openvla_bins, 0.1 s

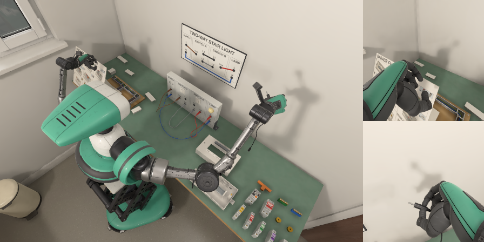R 405 -100 880, 9 -17 98, 96 -26 -13, 1, tips 18 34 106, 19 55 108, 7 45 63, -10 43 56, -22 42 51. L -550 -363 1251, 56 27 79, 21 87 -44, 13, tips 17 -27 106, 17 -67 107, 7 -43 74, -10 -40 66, -22 -39 60. Base. Camera 1146, 2 -59 -80

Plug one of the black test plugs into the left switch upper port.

123 128 126 128 126 128 0 128 128 128 128 128 128 128 128 128 128 128 128 128 128 128 128 128 128 128 128 128 35 128 128 128 128 128 128 128 128 128 128 128 128 128 128 128 128 128 128
